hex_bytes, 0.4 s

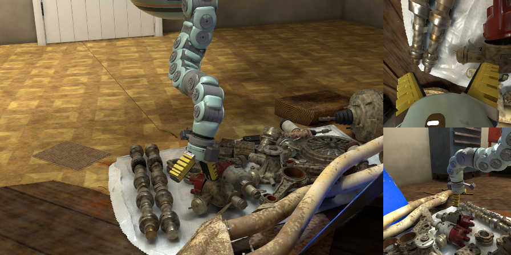R -5 624 1220, -24 95 -19, 72 31 62, 87. Camera 741, 0 36 93, 100 1 0

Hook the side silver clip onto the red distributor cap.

A6C672A5D97E7DF7C4012
